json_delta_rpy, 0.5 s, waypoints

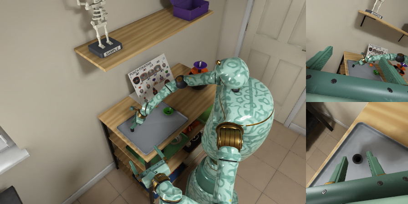R 655 -54 72, 57 18 -80, 29 -96 -1, 45. L 383 422 498, 70 -71 -7, -69 -70 17, 110. Base. Camera 182 870 1289, 22 -68 -70, -96 -27 -4

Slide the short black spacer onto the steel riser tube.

{"right": {"position": {"x": 3.7, "y": 4.2, "z": -36.8}, "rotation": {"roll": -0.2, "pitch": -0.4, "yaw": 0.0}}, "left": {"position": {"x": 0.0, "y": 0.1, "z": 0.0}}}
